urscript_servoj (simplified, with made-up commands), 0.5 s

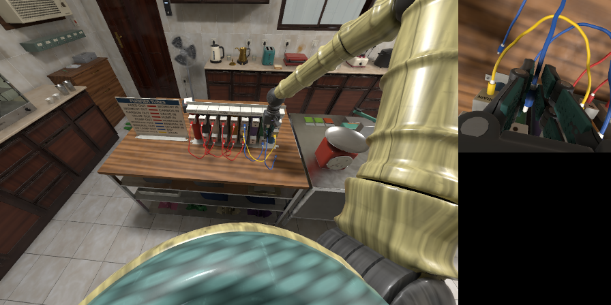R joints 137 33 4 103 -44 -39 38, 710 -437 236, 0 0 -100, 37 93 0, 13. Torso joints 823. Base. Head -17 48. Camera 126 -24 827, 64 -20 -74, -29 -96 0
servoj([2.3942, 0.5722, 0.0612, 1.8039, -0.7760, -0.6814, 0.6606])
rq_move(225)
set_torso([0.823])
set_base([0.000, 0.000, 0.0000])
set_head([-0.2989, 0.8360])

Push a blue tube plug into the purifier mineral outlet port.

rq_move(254)
set_base([0.000, 0.000, -0.0001])
